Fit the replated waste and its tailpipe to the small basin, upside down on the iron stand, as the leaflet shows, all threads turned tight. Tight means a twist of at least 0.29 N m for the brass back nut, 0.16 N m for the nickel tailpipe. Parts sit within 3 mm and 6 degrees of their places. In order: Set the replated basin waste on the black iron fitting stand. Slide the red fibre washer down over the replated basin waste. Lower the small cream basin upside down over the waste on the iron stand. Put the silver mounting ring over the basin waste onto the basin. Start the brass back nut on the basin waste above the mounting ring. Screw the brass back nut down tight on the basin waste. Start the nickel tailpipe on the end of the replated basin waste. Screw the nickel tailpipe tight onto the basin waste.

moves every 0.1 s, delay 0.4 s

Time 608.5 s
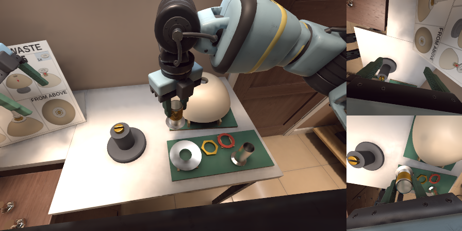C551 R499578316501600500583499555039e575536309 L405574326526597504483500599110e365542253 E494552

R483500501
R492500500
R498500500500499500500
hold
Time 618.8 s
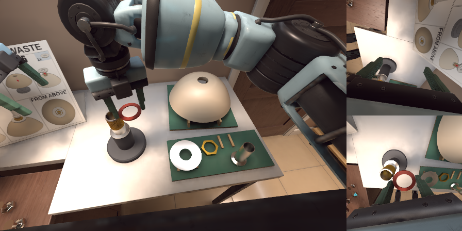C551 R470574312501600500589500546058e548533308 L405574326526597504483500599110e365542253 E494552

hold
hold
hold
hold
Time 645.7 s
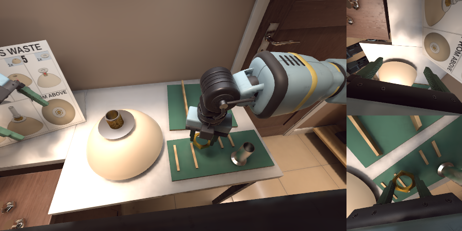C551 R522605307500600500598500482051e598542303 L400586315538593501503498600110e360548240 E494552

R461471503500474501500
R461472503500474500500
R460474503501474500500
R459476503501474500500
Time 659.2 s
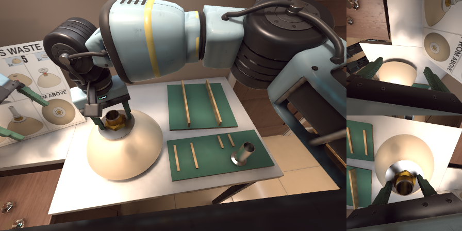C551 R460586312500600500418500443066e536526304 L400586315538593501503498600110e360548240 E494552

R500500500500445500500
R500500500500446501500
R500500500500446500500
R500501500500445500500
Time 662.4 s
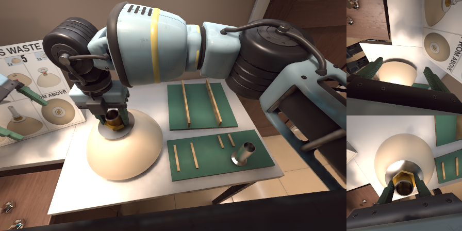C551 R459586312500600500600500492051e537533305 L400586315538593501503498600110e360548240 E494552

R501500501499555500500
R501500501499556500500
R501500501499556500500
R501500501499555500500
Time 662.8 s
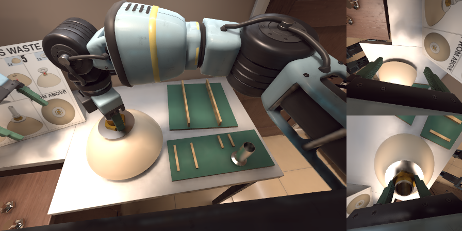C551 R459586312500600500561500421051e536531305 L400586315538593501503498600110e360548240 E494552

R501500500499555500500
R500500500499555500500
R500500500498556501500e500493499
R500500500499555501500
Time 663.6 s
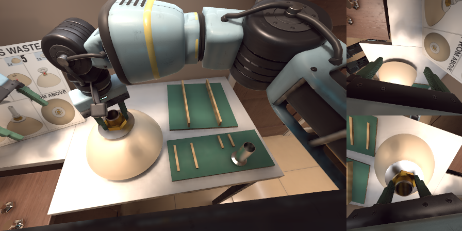C551 R459586312501600501414501448051e536526304 L400586315538593501503498600110e360548240 E494552

R500500500499551501500
R500499500499531502500
R500499500500510501500
R500499500500502501500
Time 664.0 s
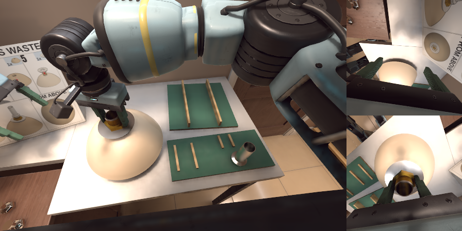C551 R460586312501600500404501529051e535524303 L400585315538593501503498600110e360548240 E494552

hold
R500499500500500501516
hold
R500500500
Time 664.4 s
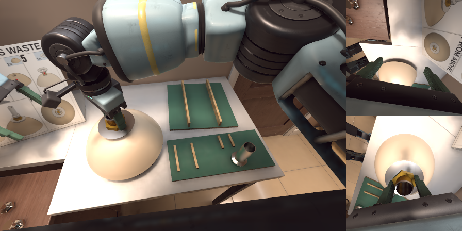C551 R460586312501600500422501563051e535522302 L400586315538593501503498600110e360548240 E494552

hold
R499501500500496500500
R500500500500477500500
R500500500500456500500
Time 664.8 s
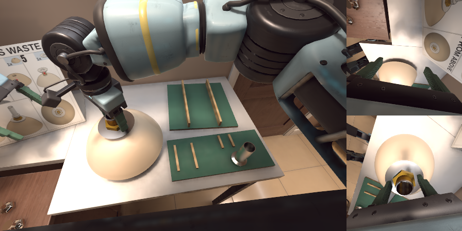C551 R460586312500600500422500563067e535522302 L400585315538593501503498600110e360548240 E494552

R500500500501447500500
R500500500501446501500
R500500500500446500500
R500500500500445500500e500502500
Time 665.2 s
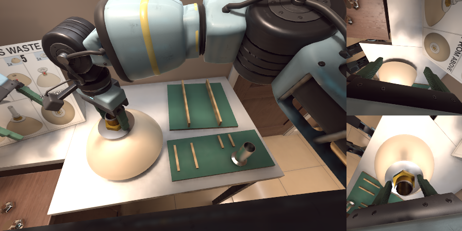C551 R460586312500600499409500542067e536523303 L400586315538593501503498600110e360548240 E494552

R500501500500445500500
R501501500501445500500
R500502500500446500500
R500499501500446501500
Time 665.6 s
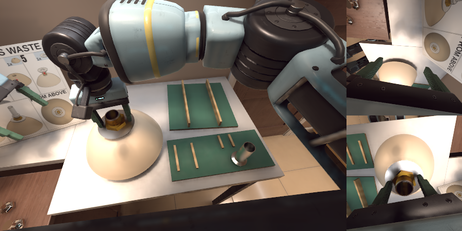C551 R459586312500600499408500461067e536526304 L400586315538593501503498600110e360548240 E494552

R500499500500446501500
R500500500501445500500
R500500500501445500500
R500500500500446500500
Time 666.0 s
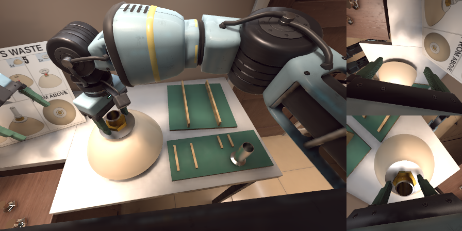C551 R459588313500600500468500405067e536529304 L400587316538593501503498600110e360548241 E494552

R500500500500446500500
R500500500500446500500
R500500500500445500500
R500500500500445500500
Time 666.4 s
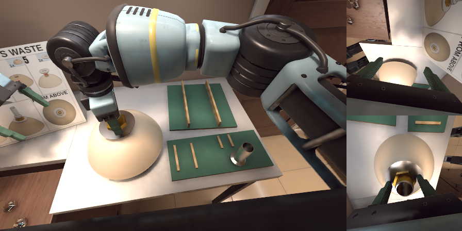C551 R459588313500600500549500413067e536532305 L400587315538593501503498600110e360548241 E494552

R500500500500445500500
R500500500501449500500
R500500500500469500500
R500500500500490500500
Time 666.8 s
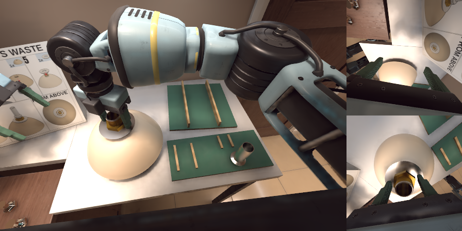C551 R459588313500600499597500478067e536534305 L400587315538593501503498600110e360548241 E494552

hold
R500500500500500500476
hold
hold
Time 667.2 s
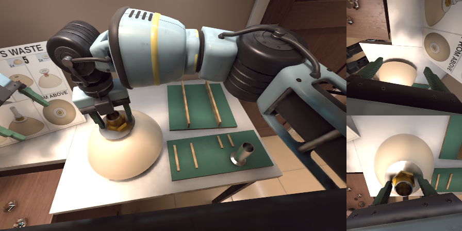C551 R459588313500600500593500536067e536535305 L400587315538593501503498600110e360548241 E494552

hold
R501500500500504500500
R501500500500523500500
R501500500500542500500
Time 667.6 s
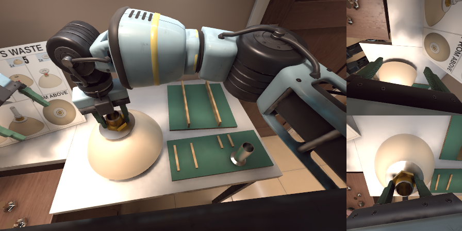C551 R459588313500600500593500536051e536535305 L400587315538593501503498600110e360548241 E494552

R501500500500551500500
R500500500499553500500
R500500500499552500500
R500500500499552500500e500495500
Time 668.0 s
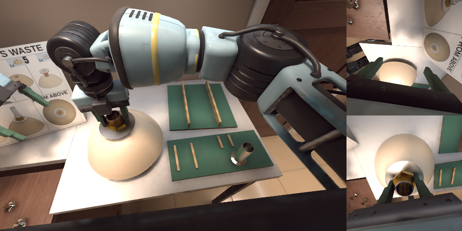C551 R459588313500600500599500513051e536535305 L400587315538593501503498600110e360548241 E494552

R500500500499553500500
R500500500499553500500
R500500500499552500500
R500500500499552500500
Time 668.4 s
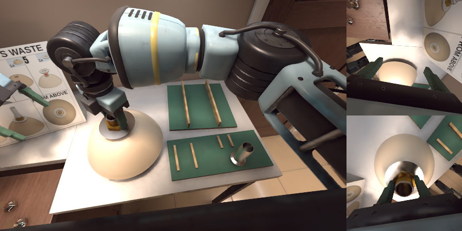C551 R459588313500600500579500438051e536534305 L400587315538593501503498600110e360548241 E494552

R499500500499553500500
R499500501499552500500
R499500501499552500500e499492498
R499500501499552500500
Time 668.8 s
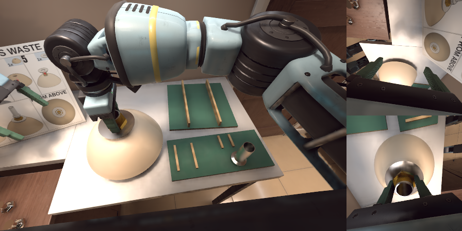C551 R460587312500600501520501402051e536530305 L400586315538593501503498600110e360548240 E494552

R499500501499553501500
R500500501499553501500
R500500501499553501500
R500500501499552501500
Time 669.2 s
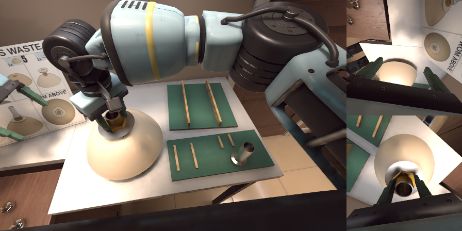C551 R460587312501600501435501424051e536528304 L400586315538593501503498600110e360548240 E494552

R500500501499552501500
R500500501499552501500
R500500501500546501500
R500500501500539501500
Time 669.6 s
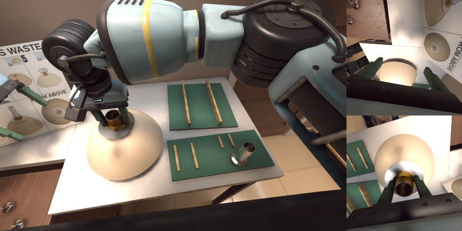C551 R460587312501600500400501494051e536525303 L400586315538593501503498600110e360548240 E494552

R500500501500537501500
R500500501500534501500
R500500501500521501500
hold
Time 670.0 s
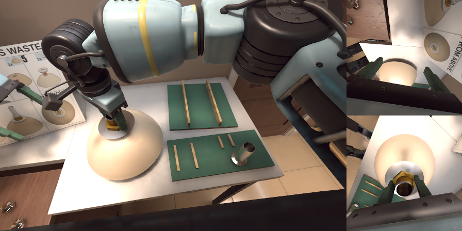C551 R459587312501600500422501562051e535523302 L400586315538593501503498600110e360548240 E494552

hold
R500500501500503500518
hold
R500500501
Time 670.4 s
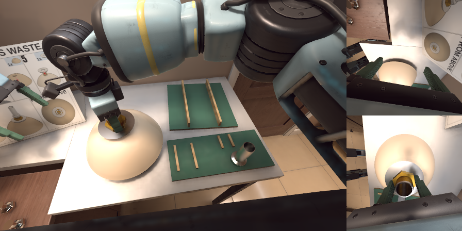C551 R459587312501600499450501586051e535521302 L400586315538593501503498600110e360548240 E494552

hold
R500498500
R500488500
R501476499
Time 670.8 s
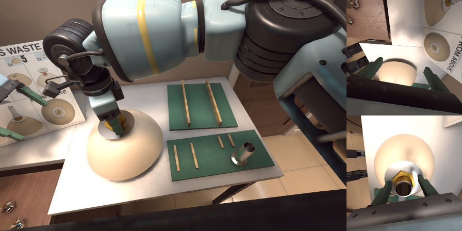C551 R459587312500600499452501588069e535521302 L400586315538593501503498600110e360548240 E494552

R503470499
R507472498500498500481
R516482497500488500500
R526494496500476500500
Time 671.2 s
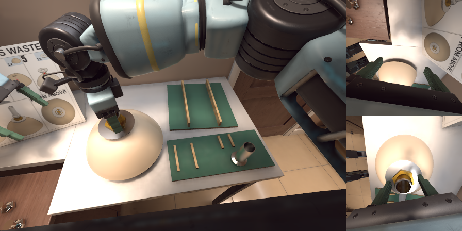C551 R459583312500600499452501588069e535520302 L400586315538593501503498600110e360548240 E494552

R537503495500468500500
R545508493500464500500e546502510
R549510493501462500500e549504508
R549510493500461500500e548506505
